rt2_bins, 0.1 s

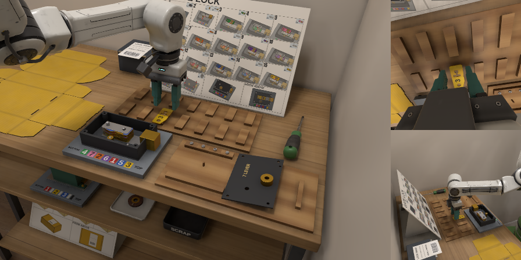R 816 67 897, -1 0 -100, 7 -100 0, 43. Base. Camera 155 -299 1368, 74 31 -60, 41 -91 4

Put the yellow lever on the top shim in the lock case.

0 128 128 128 128 128 128 139 128 128 128
